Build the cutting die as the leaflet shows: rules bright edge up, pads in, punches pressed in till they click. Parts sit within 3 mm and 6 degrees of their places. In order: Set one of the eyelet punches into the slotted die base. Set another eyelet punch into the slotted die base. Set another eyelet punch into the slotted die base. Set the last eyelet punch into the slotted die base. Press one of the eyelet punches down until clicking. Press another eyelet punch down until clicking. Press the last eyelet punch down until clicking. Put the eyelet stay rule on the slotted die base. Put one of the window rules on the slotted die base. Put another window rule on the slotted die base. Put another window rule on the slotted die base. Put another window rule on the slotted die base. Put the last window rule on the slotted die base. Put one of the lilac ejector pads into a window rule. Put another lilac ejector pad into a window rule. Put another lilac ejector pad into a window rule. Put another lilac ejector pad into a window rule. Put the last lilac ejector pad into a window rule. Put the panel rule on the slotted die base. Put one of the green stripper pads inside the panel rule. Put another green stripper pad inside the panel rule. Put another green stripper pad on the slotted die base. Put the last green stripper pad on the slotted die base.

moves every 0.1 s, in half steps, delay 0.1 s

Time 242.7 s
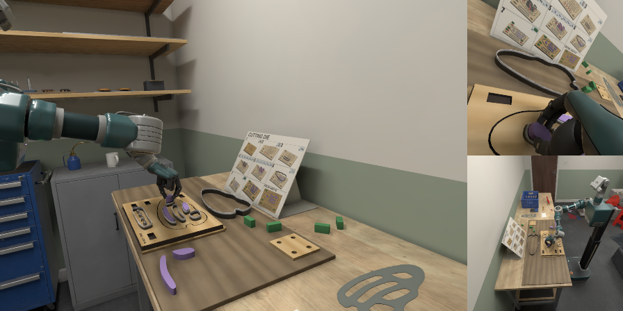C512 R431585513500600500600500499018t515529624i524562625m506562625r490543556l478542551e436518438

R499510499
R499508499
R497506500
hold
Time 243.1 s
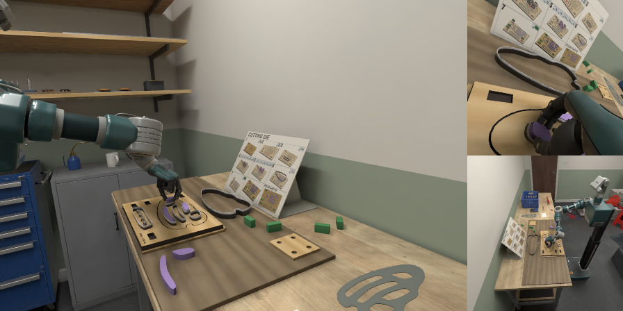C512 R431587513500600500600500499018t515529624i524562625m506561625r490543556l478542551e435519438

R497500500
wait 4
Rt503517495i498491497m500492497r500501500
Rt503516496
R497498500t501508499i499496499m500496499
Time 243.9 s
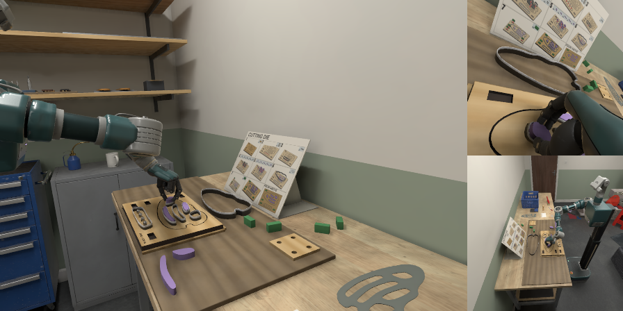C512 R431587513500600500600500499018t516529624i523562625m506561625r490543556l478542551e435519438

Rt499500500i501500500m499500500r500499500
R499498501t499499500i501501500m500501500
R499498501t499499499i500502500m500502500
Rt500499500i500502500m500502500
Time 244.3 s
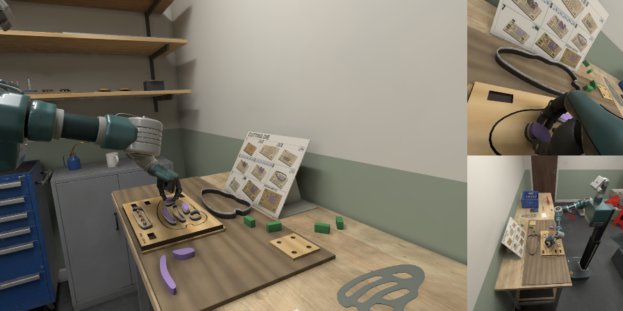C512 R431587513500600500600500499022t515526625i524563626m506563626r490542556l478542551e435519438

Rt500498500i500503500m500503500
Rt500496500i500506500m500506500r500499502l500499501
Rt500498500i500505500r500498506l501498505
Rt500501500r500499505l500499504
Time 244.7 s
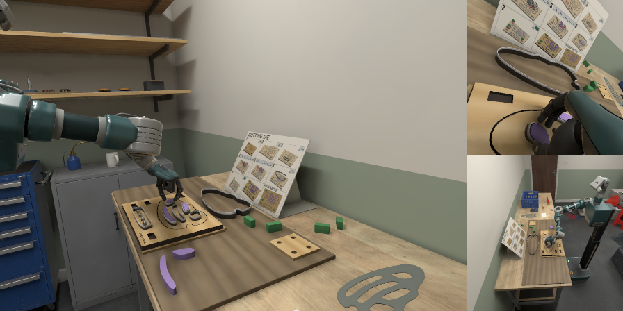C512 R431587513500600500600500499031t515523624i524569626m506569626r490541558l478540552e435519438

Rt500501500l501499506
Rr500500502
R497482491500498500500r500500502l501499504
R501456480r500500502l500500502
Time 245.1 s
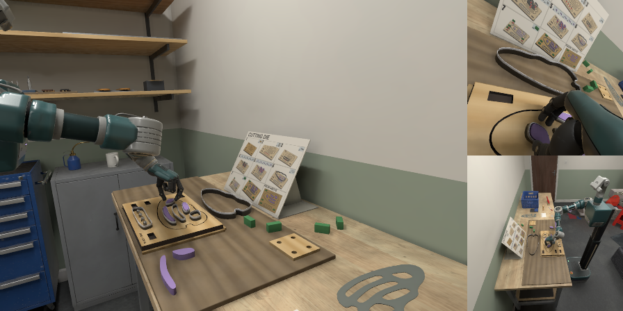C512 R431585513500600500600500499031t515524624i524570626m506570626r490540563l479539558e436519437

R509452448500494500500r500500502
R514468407500488500500r500500502e551474411
R520484378500486500500r500500502e555478383
R521494368500486500500e547480371
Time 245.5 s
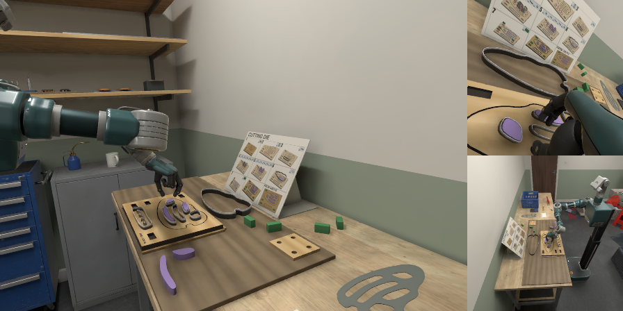C512 R434578496500600500600500506031t515524624i524570626m506570626r490540565l478539560e445513420

R523500366500484500500e536480362
R521500368499484501500e523480355
R520500369499484501500e509478352
R520502369497484500500e495476346
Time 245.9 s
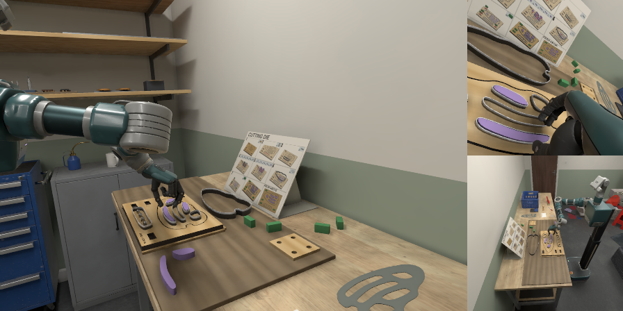C512 R440578467500600501598500518031t515524624i524570626m506570626r490540566l478539560e451509390

R520500369499484499500e477478338
R521500368500486500500e457474332
R520500366499486501500e436472332
R520500366499484501500e411472329
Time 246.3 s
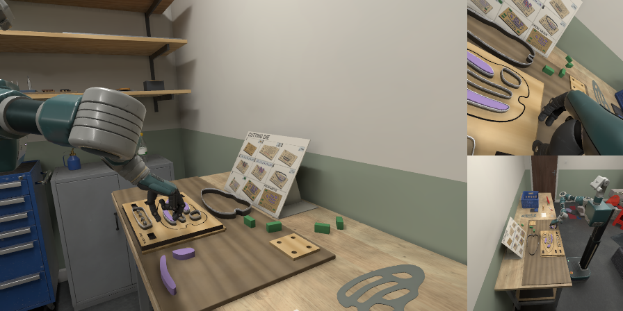C512 R445578439500600500596500529031t515524624i524570626m506570626r490540566l478539560e443504355

R520500369500484500500
R520502369500486500500
R518518379499486501500
R516538397500488500500
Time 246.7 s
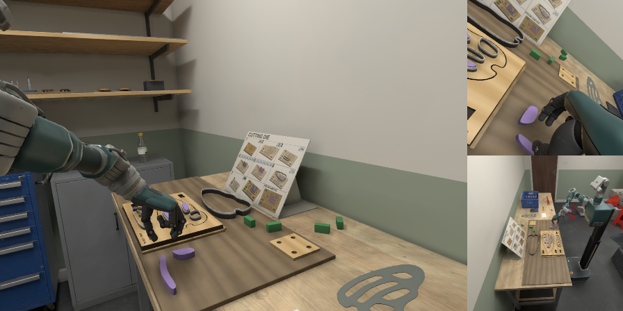C512 R450580411500600500592500540031t515524624i524570626m506570626r490540566l478539560e417500324

R509554431500492500500
R504558469
R502542496
R498518504
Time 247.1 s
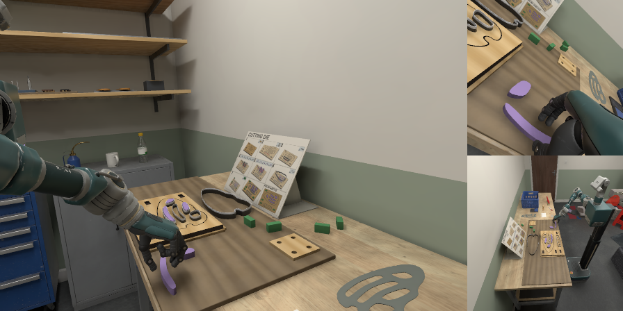C512 R451590402500600501590500543031t515524624i524570626m506570626r490540566l478539560e412501321

R497502503
hold
hold
R497504503
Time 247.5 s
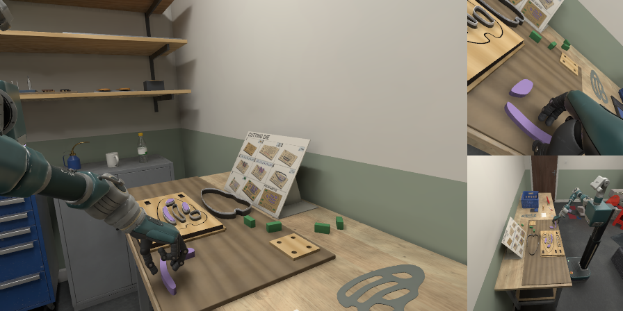C512 R451591402500600501590500543031t515524624i524570626m506570626r490540566l478539560e412501321

R494510505i500498500m500499500
R494514505t500505500i500494500m500494500
R496512504i500494500
R499508501t500505500i500494500m500494500
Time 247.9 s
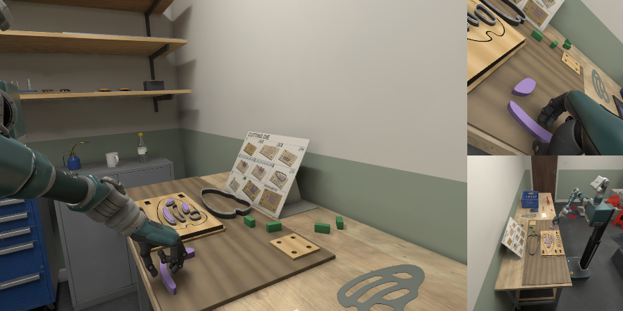C512 R451593403500600501590500543023t515528624i524565626m506565626r490540566l478539560e414502322

Rt500504500i500494500m500494500
Rt500504500i500494500m500494500
R496498501t500504500i500493499m500494499
Rt500499500i500498499
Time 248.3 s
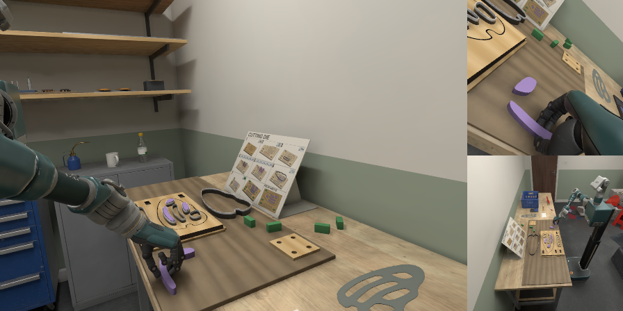C512 R451594403500600501590500543013t515531625i524559626m506559626r490540566l478539560e414502323

Rt500507498i499496498m500497498
Rt501515495i498495498m500495497r500500497l501500497
Rt502520494i498492498m500494497
Rt502518494m500493497r500500497
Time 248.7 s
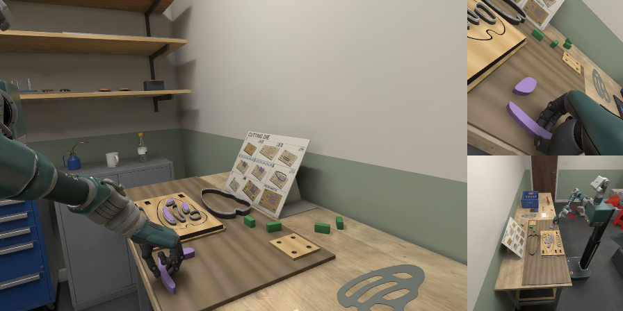C512 R451594403500600501590500543010t515533624i524558625m506558625r490540563l479539557e414502323

Rt502516495i498491497r500500497l501500498
Rm499492496l501501498
R496480501r500500497l500500498
R496448501r500500497l500500498
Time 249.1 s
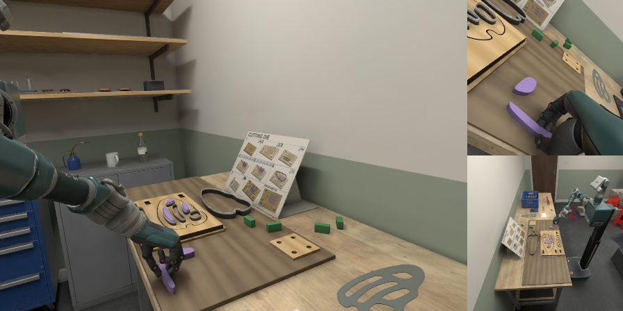C512 R451592403499600501590500543008t515534624i523557625m506557625r490540560l479540555e414501322

R495428524
R492426559m500493497r500501497l500501498
R491446599499502499500
R490474624e614504593
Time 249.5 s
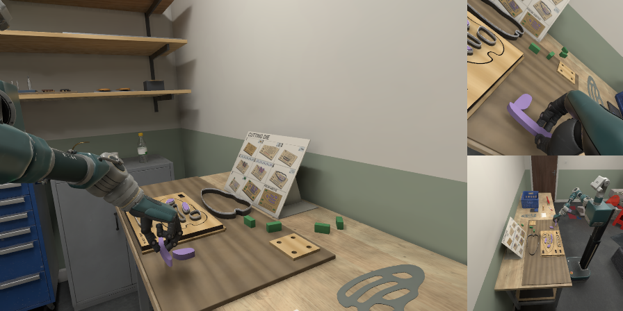C512 R449578414500600500591500542008t515534624i523557625m506557625r490541557l479540552e419501326

R489492637500500500500r500501499l500501499e621506620
R489498637e606510634
R483500634e587514640
R481498635t501514495r499501499l500501499e570514645
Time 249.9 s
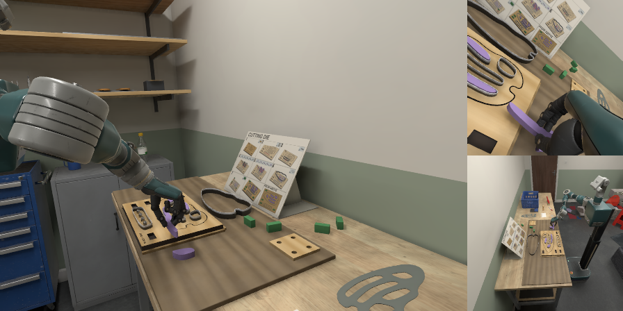C512 R447578443500600500591500542008t515534624i523557625m506557625r490542556l478541551e442503355

R481498635501502499500e553516642
R484498635e536514641
R485500630
R485504621
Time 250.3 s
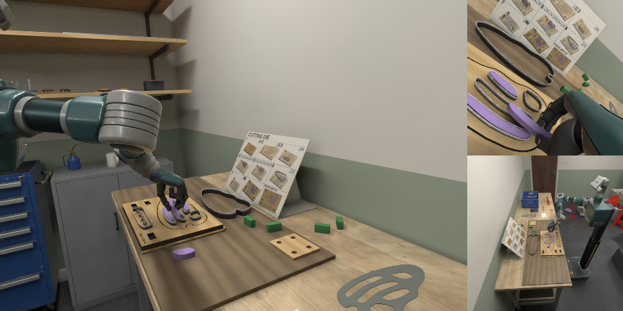C512 R444578471500600500591500541007t515535623i523557625m506557625r490542556l478542551e451506385

R489516593
R493528556e495520559
R496526525
hold
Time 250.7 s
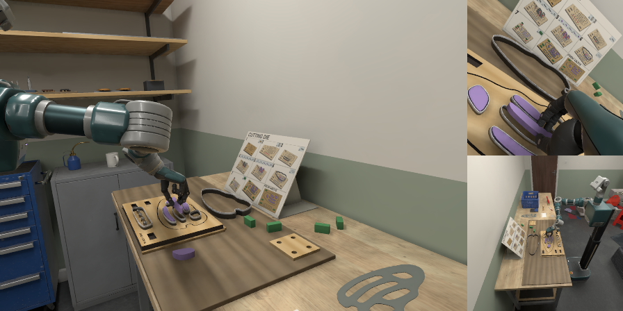C512 R443582485500600500591500541007t515535623i523557625m506557625r490542556l478542551e451510399

R496502501
hold
hold
R497500500
R497502500503500497500
